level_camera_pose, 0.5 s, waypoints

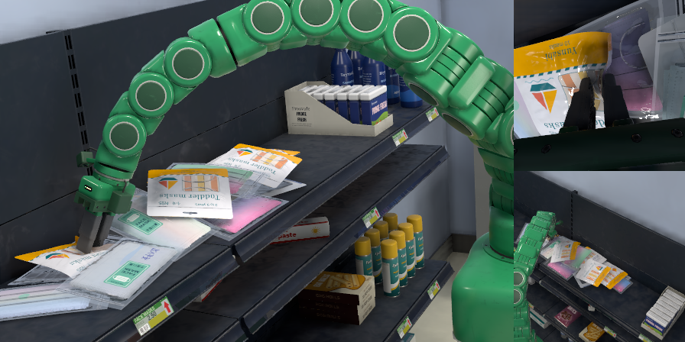R -349 493 1361, -42 90 -10, 50 32 81, 16. Camera 521, -3 27 96, 99 10 0
R413623590458590490550532581016

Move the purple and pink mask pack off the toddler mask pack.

R413624590458590490550532581011
